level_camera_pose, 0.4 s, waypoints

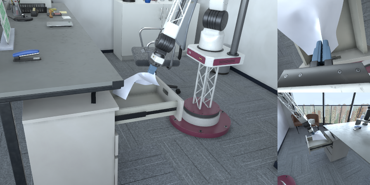R 105 574 1434, -38 91 -16, -20 8 98, 2. Camera 1273, 2 45 89, 100 -5 0
R526643609462591484480508598002

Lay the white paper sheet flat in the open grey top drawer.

R529670609472596491477503597000
